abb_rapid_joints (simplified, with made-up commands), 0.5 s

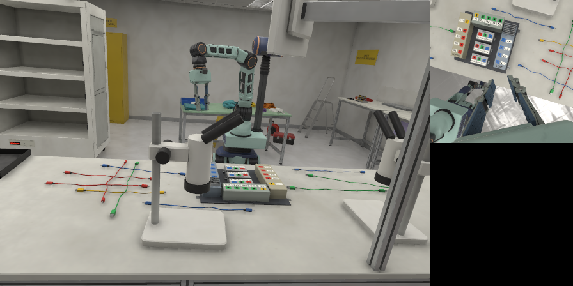R joints 4 18 -54 80 28 90 -88, 408 -287 347, 19 13 -97, 51 -86 -2, 36. Torso joints 428. Base. Camera 1795 -350 606, -95 10 -31, 8 99 8
MoveAbsJ [3.8,17.6,-54.1,80.2,27.7,89.7,-87.6], v10, fine, tool0;
g_MoveTo 36.4;
Set_torso [428.4];
Set_base [0.0,0.0,0.0];

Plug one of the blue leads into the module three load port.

MoveAbsJ [14.1,33.0,-43.6,67.7,45.2,92.6,-103.3], v300, fine, tool0;
